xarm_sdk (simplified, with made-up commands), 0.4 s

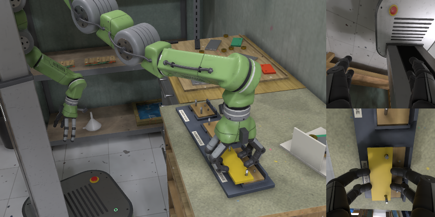R 247 -761 892, 0 0 -100, 95 -31 0, 40, tips 18 -28 131, 18 28 131, -18 28 130, -18 -27 131. L 59 188 552, -42 0 -91, 0 -100 0, 126, tips 18 74 147, 18 -74 147, -18 -74 147, -18 74 147. Base. Camera -245 -1261 1465, 44 74 -50, 84 -54 -5
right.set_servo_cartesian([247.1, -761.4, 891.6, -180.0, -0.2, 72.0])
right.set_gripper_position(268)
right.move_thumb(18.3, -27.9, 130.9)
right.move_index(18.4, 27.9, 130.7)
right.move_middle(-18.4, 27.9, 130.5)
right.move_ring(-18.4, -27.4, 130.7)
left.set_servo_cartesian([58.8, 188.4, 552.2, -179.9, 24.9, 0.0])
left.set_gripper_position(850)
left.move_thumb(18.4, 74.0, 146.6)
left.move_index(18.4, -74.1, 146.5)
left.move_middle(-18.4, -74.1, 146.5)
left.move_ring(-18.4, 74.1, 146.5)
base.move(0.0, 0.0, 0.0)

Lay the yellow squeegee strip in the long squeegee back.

right.set_servo_cartesian([247.0, -761.8, 894.0, -180.0, -0.2, 72.0])
right.set_gripper_position(297)
right.move_thumb(18.3, -30.8, 130.8)
right.move_index(18.4, 30.4, 130.7)
right.move_middle(-18.4, 30.4, 130.5)
right.move_ring(-18.4, -30.1, 130.7)
left.set_servo_cartesian([58.9, 188.4, 552.2, -180.0, 24.9, 0.0])
base.move(-0.1, -0.1, 0.0)
